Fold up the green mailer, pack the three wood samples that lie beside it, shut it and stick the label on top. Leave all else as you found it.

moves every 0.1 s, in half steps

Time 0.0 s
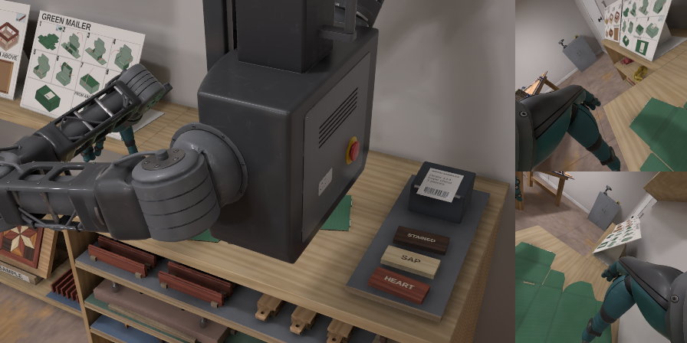C533 R480669615500600501413499548096t515488623i521606624m504606625r487607622e561559578 L416676547499600500587501452096t515512623i521394624m504394625r487393622e392635456

hold
R500498500 L500498500
R500490500e500490500 L500490500e500490500
R500480500e502480502 L500478500e500478500
R500470500e502472502 L500468500e500468500
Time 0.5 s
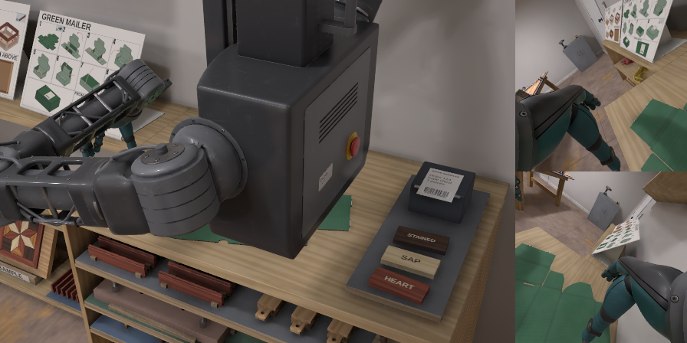C533 R480666615500600501413499548096t515488623i521606624m504606625r487607622e561556578 L416673547499600500588501452096t515512623i521394624m504394625r487393622e392633456

R500462500e498460498 L500462500e500464500
R500452500e487444492 L500454500e500458500
R500446500e472428483 L500446500e500452502
R500452500e485442492 L500452500e500454502
R500456500e496452497 L500456500e500456500
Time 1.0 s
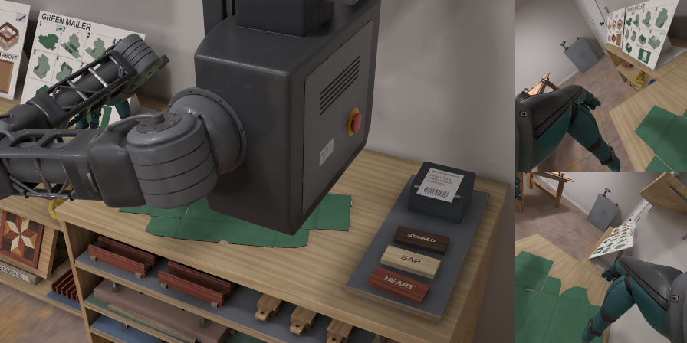C533 R480653615500600501413499548096t515488623i521606624m504606625r487607622e558541576 L415660547499600500588501452096t515512623i521394624m504394625r487393622e392621456

R500456500e498456498 L500458500e500458500
R500460500e506464503 L500460500e500458500
R500460500e504464503 L500460500e500460500
R500458500e496456499 L500458500e500458500
R500458502e498458500 L500458500e500458500
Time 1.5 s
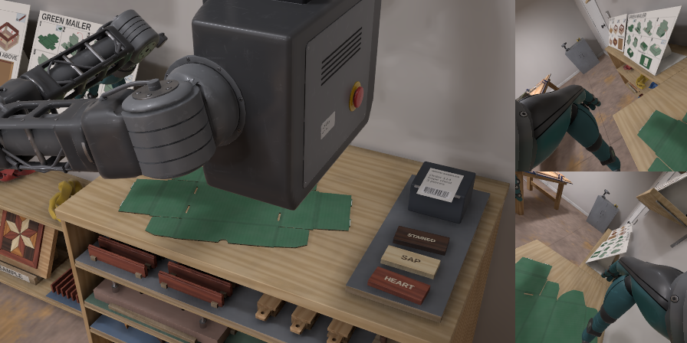C533 R480641615500600501413499548096t515488623i521606624m504606625r487607622e558530575 L415648547499600500588501452096t515512623i521394624m504394625r487393622e392610456

R500458500e500458500 L500460500e500458500
R500460500e504462503 L500462500e500460500
R500460500e502462502 L500458500e500458500
R500458500e496456497 L500458500e500458500
R500460500e500460500 L500460500e500460500
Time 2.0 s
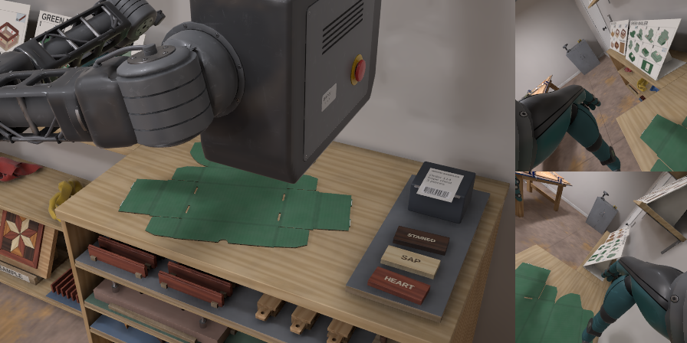C533 R480630615500600501413499548096t515488623i521606624m504606625r487607622e558519575 L416637547499600500588501452096t515512623i521394624m504394625r487393622e392599456

R500462500e504464503 L500462500e500462500
R500460500e504464503 L500462500e500462500
R500458500e500458500 L500458500e500458500
R500456500e496454499 L500456500e500456500
R500458500e500458500 L500458500e500458500
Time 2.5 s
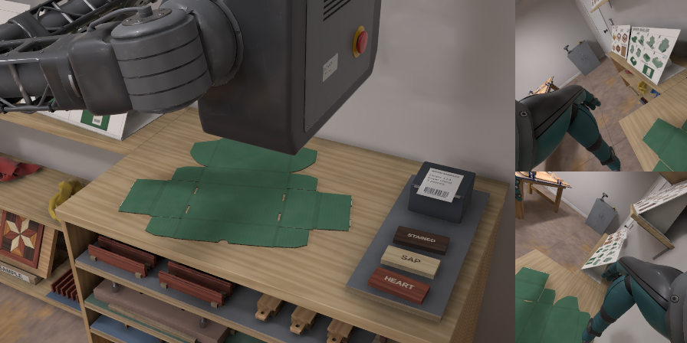C533 R480619615500600501413499548096t515488623i521606624m504606625r487607622e558508576 L416626547499600500588501452096t515512623i521394624m504394625r487393622e392588456

R500460500e502462502 L500460500e500460500
R500464500e507468505 L500462500e500460500
R500468500e518478512 L500468500e500462500
R500478500e522490515 L500478500e502470500
R500488500e513496510 L500488500
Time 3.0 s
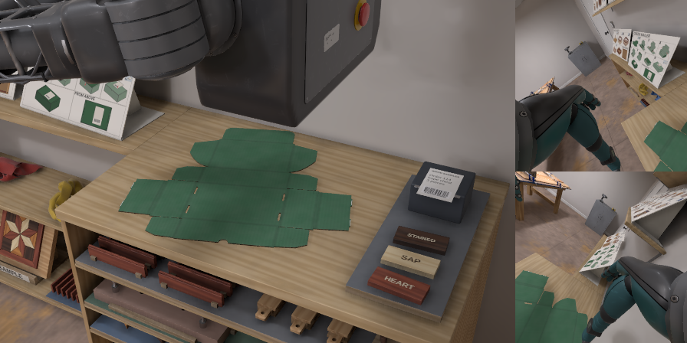C533 R480611615500600500413499548096t515488623i521606624m504606625r487607622e561501578 L416618547499600500587501452096t515512623i521394624m504394625r487393622e392578456

hold
hold
hold
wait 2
L500500500
L502504500
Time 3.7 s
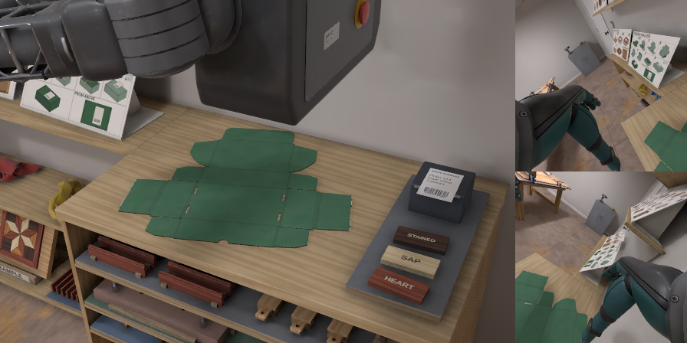C533 R480611615500600501413499548096t515488623i521606624m504606625r487607622e562500578 L416618547499600500588501452096t515512623i521394624m504394625r487393622e392577456

L504508499502498498500
L506514499503494494500e503522496
L508522497505492491500e507534493
L511530495505490491500e509538491
L513534494507488491500e511542489
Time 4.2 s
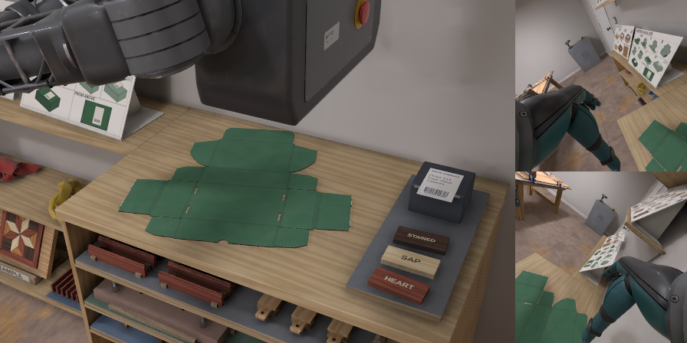C533 R480610615500600501413499548096t515488623i521606624m504606625r487607622e562500578 L418622547505600504590497457096t515512623i521394624m504394625r487393622e394583455

L515540492506486487500e514550486
L517546490506484485500e518556484
L521550487508482485500e522562479
L524554485508480485500e527566476
L526558483508476483500e533570474
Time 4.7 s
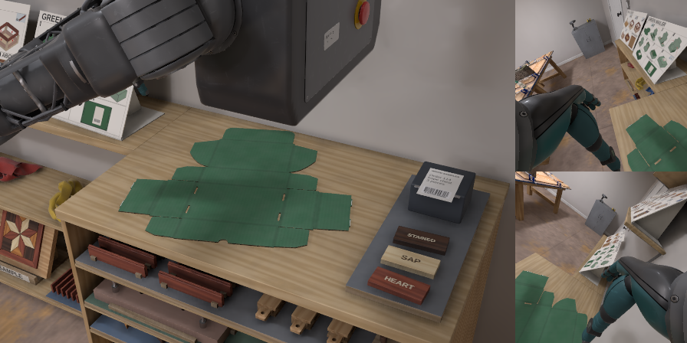C533 R480610615500600501413499548096t515488623i521606624m504606625r487607622e561500578 L423635544517598512595487471096t515512623i521394624m504394625r487393622e399599450

L530562480510474481500e538570469
L533564474508472481500e546572464
L534566469506470481500e551570461
L536568465506468481500e557570458
L537568461506466481500e563566456
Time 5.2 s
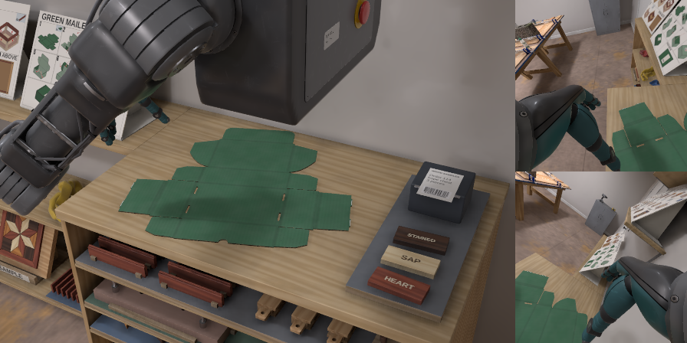C533 R480610615500600500413499549096t515488623i521606624m504606625r487607622e561500578 L432652537529592525596471495096t515512623i521394624m504394625r487393622e412618440

L541568458504464481500e569562453
L543568454502464482500e573556452
L544566448498462484500e576550448
L547564442496462486500e578542448
L549562439496464486500e580536445
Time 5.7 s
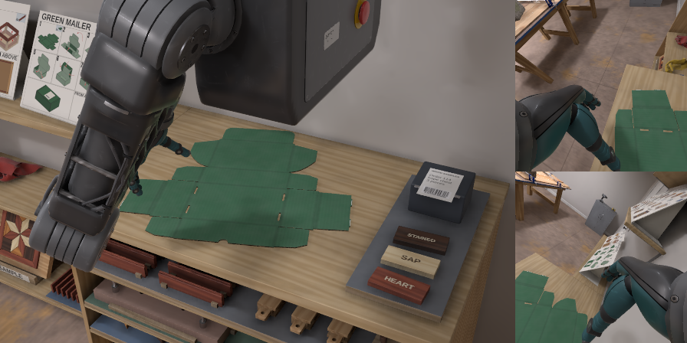C533 R480610615500600501413499548096t515488623i521606624m504606625r487607622e561500578 L443670525533587537586456527096t515512623i521394624m504394625r487393622e432632426

L548558437496464486500e580530445
L550552435495464489500e580522447
L552548433493466491500e578514450
L550544433491468493500e576506450
L548540435489470493500e573502454
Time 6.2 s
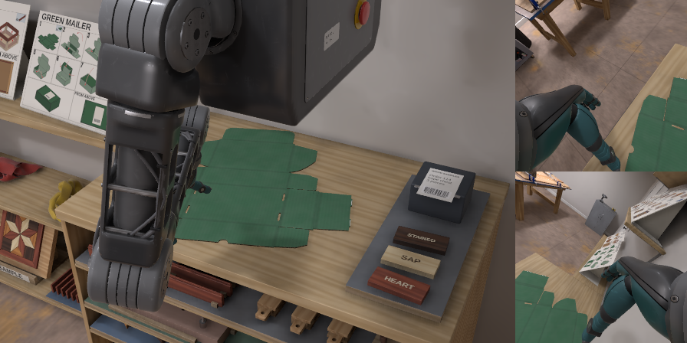C533 R480610615500600500413499548096t515488623i521606624m504606625r487607622e561500578 L456684507529586543567450555096t515512623i521394624m504394625r487393622e453638411

L548534435489472493500e567498457
L546528438491474495500e561494458
L543524442492476497500e558490462
L538522447490478497500e552490467
L534516451490482499500e545488472
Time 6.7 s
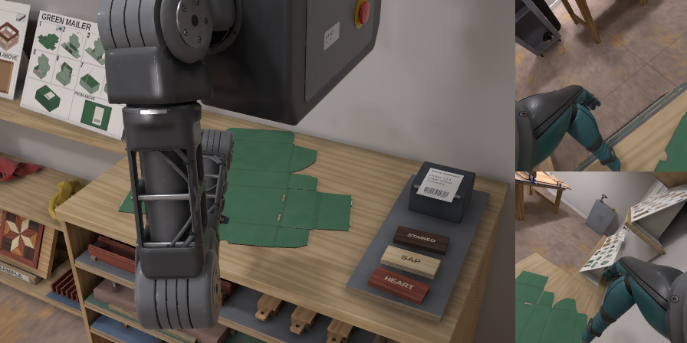C533 R480610615500600500413499549096t515488623i521606624m504606625r487607622e561500578 L468692491523588541549453573096t515512623i521394624m504394625r487393622e469636400

L531512458492484499500e537488475
L526510464494488499500e531490478
L520506471496490499500
L516504480496492501500
L508502487
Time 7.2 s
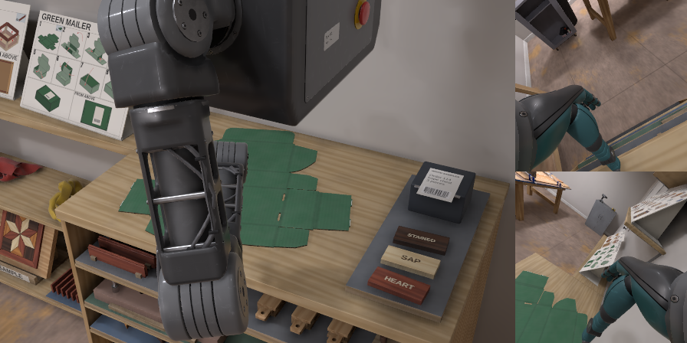C533 R480610615500600501413499548096t515488623i521606624m504606625r487607622e561500578 L474695481518590539540457581096t515512623i521394624m504394625r487393622e477633394

L503502496498498500500
hold
hold
hold
hold
R500504498500498498500
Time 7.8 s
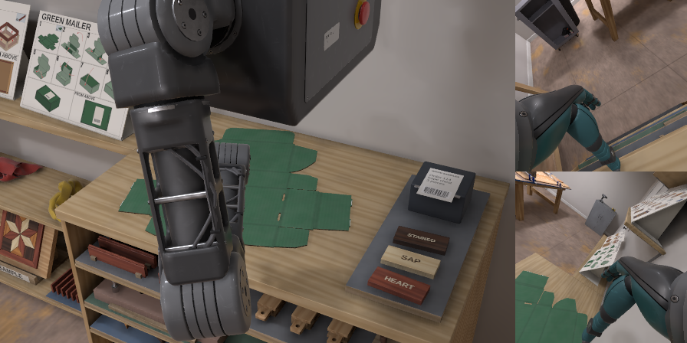C533 R480610615500600501413499548096t515488623i521606624m504606625r487607622e561500578 L474695481518591538539458582096t515512623i521394624m504394625r487393622e477633394

R499514492499496494500
R498524484498494488500
R497536476498492482500
R498546470497488476500e448498533
R499552464495486474500e434498535
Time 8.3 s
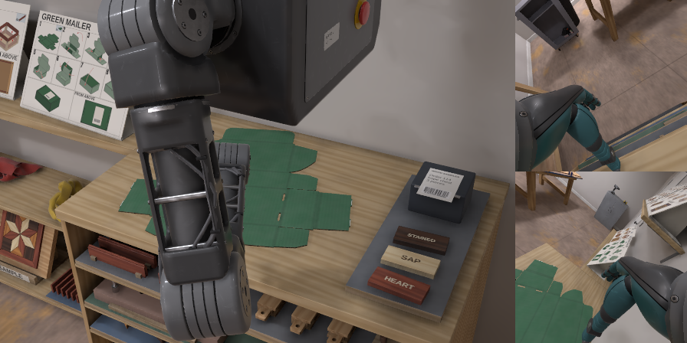C533 R480618610513599499410512542096t515488623i521606624m504606625r487607622e554501584 L474695481518591538539458582096t515512623i521394624m504394625r487393622e477633394

R501554460495486474500e436506536
R504554455495486476500e440514536
R507550457495486476500e444516533
R507544461493488481500e451518528
R506536469494490485500
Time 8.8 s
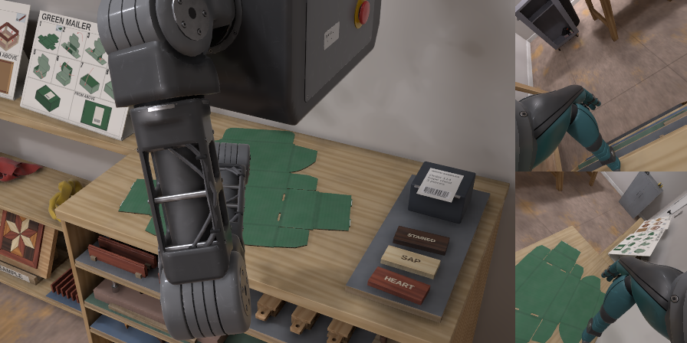C533 R482632599535594497411534530096t515488623i521606624m504606625r487607622e538504593 L474695481518591538539458582096t515512623i521394624m504394625r487393622e477633394

R505524477496492488500
R502512488
hold
hold
R500500500
B500500498
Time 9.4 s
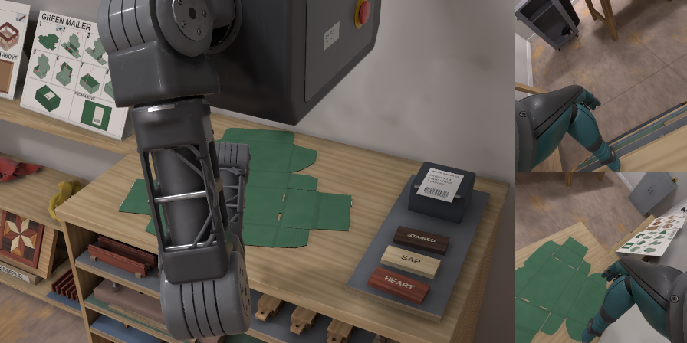C533 R482636596539592497412539526096t515488623i521606624m504606625r487607622e535506595 L474695481518591538539458582096t515512623i521394624m504394625r487393622e477633394

B501500492
B503500484
B504500476
B505500468
B507500461
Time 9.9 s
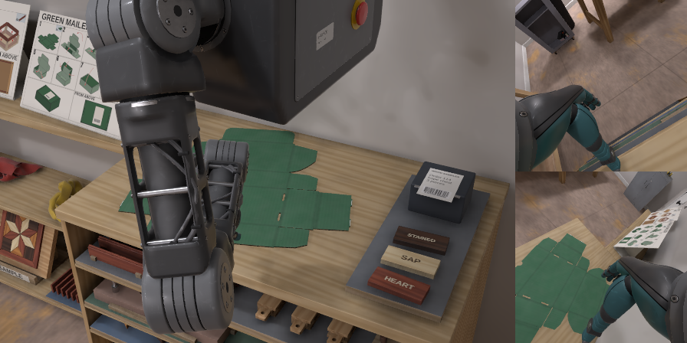C533 R490636598539592494414539532096t515488623i521606624m504606625r487607622e542506594 L473695484521591537545458579096t515512623i521394624m504394625r487393622e470633397

B508501454
B509501448
B510501442
B511502437
B512503432
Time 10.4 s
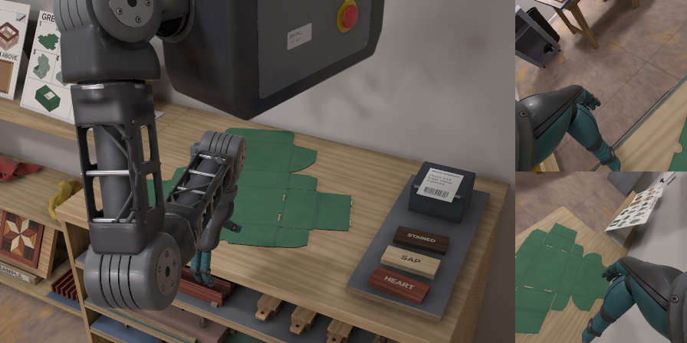C533 R510636600537592486422539549096t515488623i521606624m504606625r487607622e560506586 L471695492528591532560458568096t515512623i521394624m504394625r487393622e451633408

B513504428
B514505424
B515506421
B515507419
B515508418
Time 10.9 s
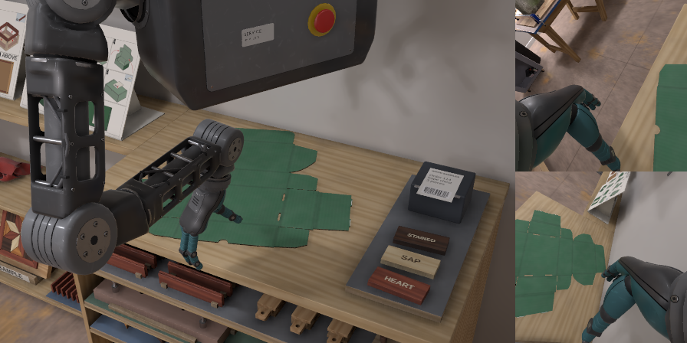C533 R537636596531592476439539569096t515488623i521606624m504606625r487607622e582506567 L469695503535591523577458548096t515512623i521394624m504394625r487393622e425633428

B514509417
B513510416
B513510417
B512511418
B510512421
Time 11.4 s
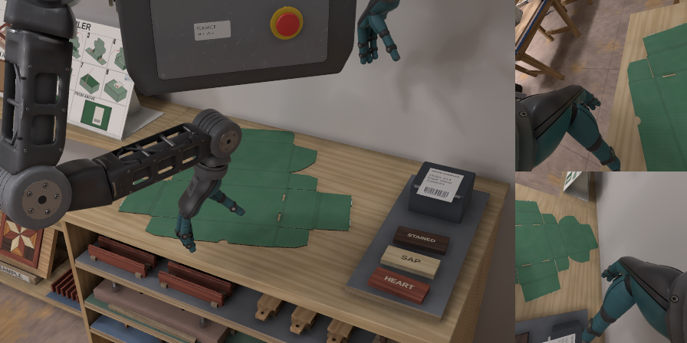C533 R563635580522592468463539585096t515488623i521606624m504606625r487607622e596506540 L469695514541591511588458522096t515512623i521394624m504394625r487393622e404633456

B510511424
B509511427
B507511431
B505510436
B504509441
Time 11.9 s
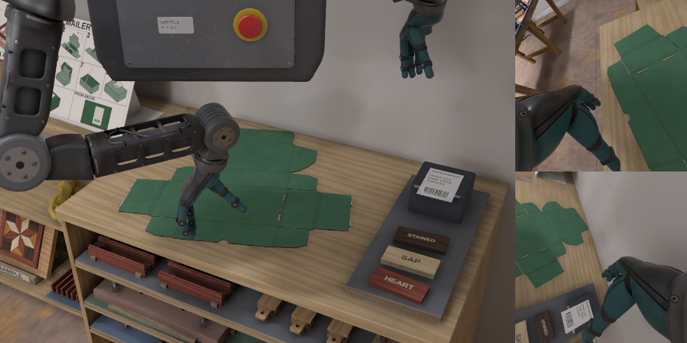C533 R578635559513592463487539591096t515488623i521606624m504606625r487607622e600506511 L470695520542591499591458498096t515512623i521394624m504394625r487393622e392633481

B504509447
B503508453
B502506460
B502505467
B501504474
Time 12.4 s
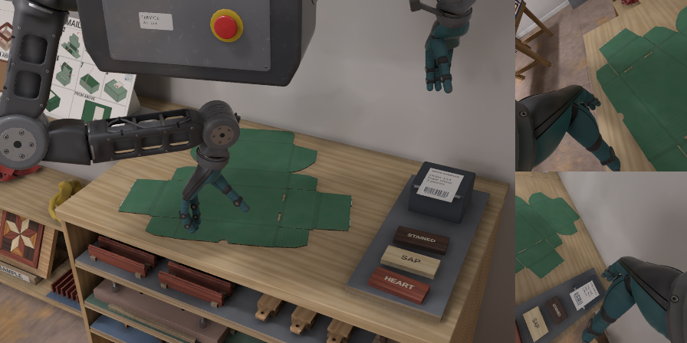C533 R585636543507592461503539592096t515488623i521606624m504606625r487607622e598506492 L472695522541591492589458482096t515512623i521394624m504394625r487393622e389633498

B501503482
L500500498 B501501490
hold
hold
hold
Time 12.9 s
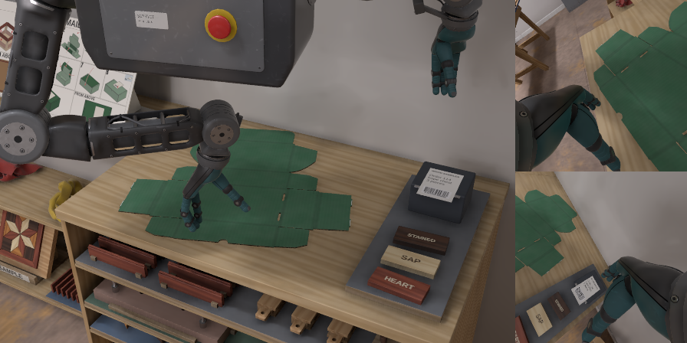C533 R586636539505592461506539592096t515488623i521606624m504606625r487607622e597506488 L472695523541591491588458479096t515512623i521394624m504394625r487393622e388633501

hold
hold
hold
R502500500
R508502501502502502500e507508489
R512506502504502503500e517518476
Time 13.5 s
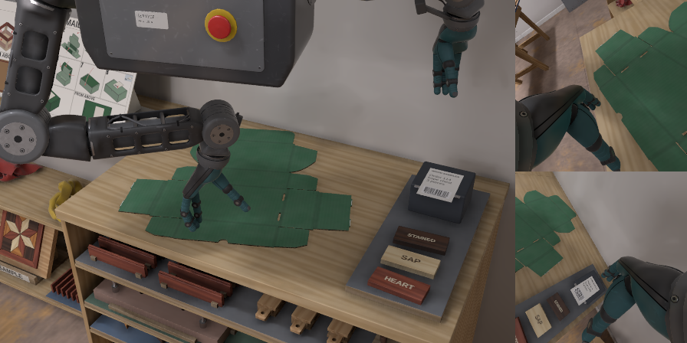C533 R587636540504592462507538592096t515488623i521606624m504606625r487607622e598507487 L472695523541591491588458479096t515512623i521394624m504394625r487393622e388633501

R516510502506504503500e522528469
R520514501507504505500e525536462
R522520501507504507500e529544456
R522528501509504507500e532556454
R516536500509504509500e532566452
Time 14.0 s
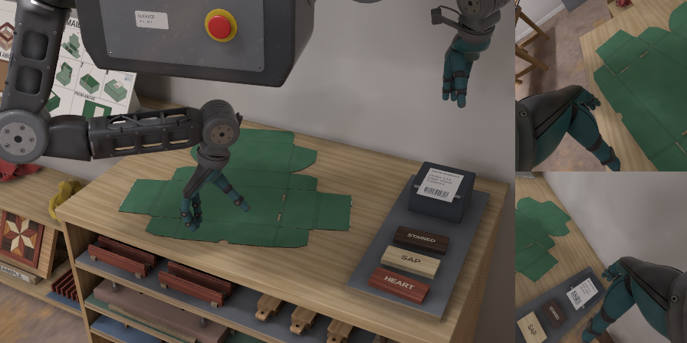C533 R593641540498595468508532595096t515488623i521606624m504606625r487607622e605517477 L472695523541591491588458479096t515512623i521394624m504394625r487393622e388633501

R510544501509502511500e532576452
R500552502507500511500e531586456
R491558505507498511500e528594464
R479564509508494513500e523602473
R465568513508492515500e518604482
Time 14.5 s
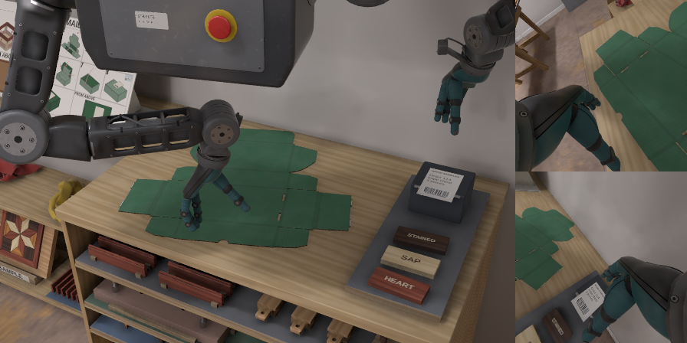C533 R590657542487596475503526597096t515488623i521606624m504606625r487607622e612541466 L472695523541591491588458479096t515512623i521394624m504394625r487393622e388633501

R452570516508488515500e513604490
R440570520508486513500e508604503 Le500498498
R433566525505484511500
R427560526505480511500
R423554526505480511500e493586527
